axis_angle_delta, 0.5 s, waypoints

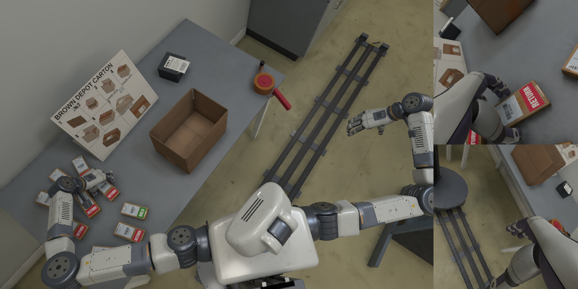R 380 -546 234, -4 -17 -98, 23 96 -17, 96, tips 15 -12 123, 21 106 124, 4 107 125, -12 107 122, -28 104 102. L 397 557 29, -3 4 -100, -65 76 5, 64, tips 15 -6 125, 24 -82 125, 6 -87 125, -10 -41 66, -22 -39 59. Base. Camera 8 160 1227, 39 -10 -92, -17 -98 3

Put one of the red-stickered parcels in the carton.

right position: 0.0 0.0 0.0; thumb: 0.0 0.0 0.0; index: 0.0 0.0 0.1; middle: 0.0 0.0 0.0; ring: 0.0 0.0 0.0; little: -0.1 0.0 0.0
left position: 0.0 0.0 -0.6; rotation: 0.60 -0.78 0.19 0.1; gripper: 4.9; thumb: 0.0 -0.6 0.0; index: 0.0 0.9 0.0; middle: 0.0 1.0 0.0; ring: 0.0 0.0 0.0; little: 0.1 0.0 0.0
base: 0.0 0.0 0.0
